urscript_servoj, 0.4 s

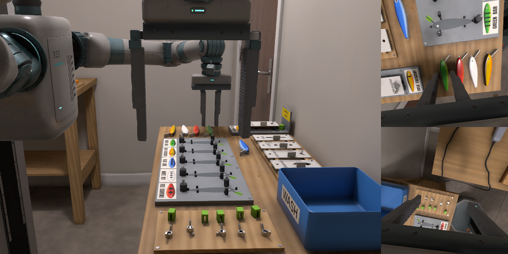R joints 137 75 -113 113 -70 106 -55, 448 -467 217, 0 0 -100, -100 -7 0, 128. L joints 82 46 -78 117 88 -99 -19, 536 222 31, 0 0 -100, -100 -2 0, 33. Torso joints 621. Base. Camera 427 -909 350, 4 96 -28, 100 -4 0
servoj([2.3845, 1.3012, -1.9652, 1.9799, -1.2230, 1.8523, -0.9585]) # right
rq_move(0) # right
servoj([1.4365, 0.7999, -1.3538, 2.0368, 1.5409, -1.7231, -0.3234]) # left
rq_move(190) # left
set_torso([0.621])
set_base([0.000, 0.000, 0.0000])

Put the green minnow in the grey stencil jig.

servoj([1.4080, 0.8067, -1.3614, 2.0442, 1.5077, -1.6956, -0.3267]) # left
set_base([0.000, 0.000, -0.0001])
